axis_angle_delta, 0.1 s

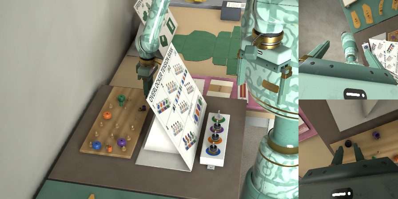R 132 -571 48, -1 0 -100, 87 49 0, 32. L 389 133 468, 0 0 -100, 0 -100 0, 110. Base. Camera 1264 729 1080, -56 -64 -53, -75 66 -1

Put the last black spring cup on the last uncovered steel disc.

right position: -0.1 0.0 0.0; rotation: 0.62 0.74 0.24 0.2
left position: 0.0 0.0 0.0
base: 0.0 0.0 0.0
